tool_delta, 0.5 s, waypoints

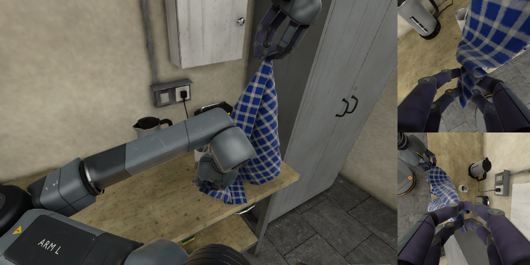R 196 141 611, -33 89 31, -42 -43 80, 0, tips 22 -5 176, 22 7 177, -22 9 177, -22 -10 176. L 20 511 453, -19 87 45, 96 25 -9, 0, tips 22 6 177, 22 -13 176, -22 -8 176, -22 6 177. Camera 748, -1 57 82, 100 2 0

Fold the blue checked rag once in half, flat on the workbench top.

R492487505505500501500t500534478i500450463m500452465r500548467 L477431435474484527500t500465477i500549467m500548465r500451463
